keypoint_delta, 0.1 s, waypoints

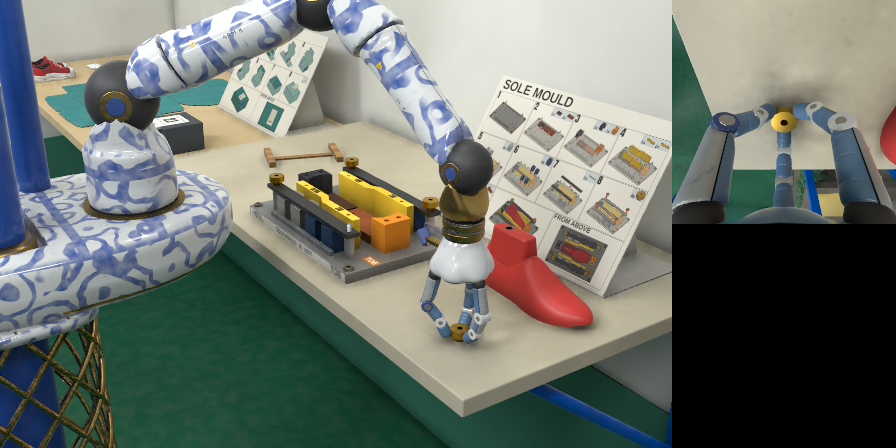R 174 647 1103, 1 100 0, 100 -1 3, 25, tips 0 -19 148, 18 10 147, -19 11 148. Base. Camera 1487, -1 40 92, 100 1 0

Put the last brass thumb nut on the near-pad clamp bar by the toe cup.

R500500500517500501483500499t500513493i486492492m516491491 B500500500
